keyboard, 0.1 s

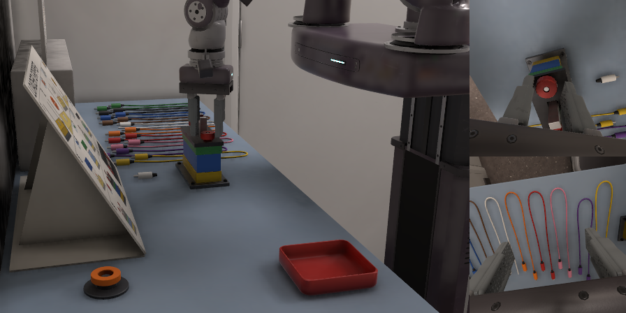R -56 205 1493, 0 100 0, 33 0 -94, 94. L -50 300 1152, 1 100 0, -99 1 16, 37. Base. Camera 1264, 0 29 96, 100 -1 0

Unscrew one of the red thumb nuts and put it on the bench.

-
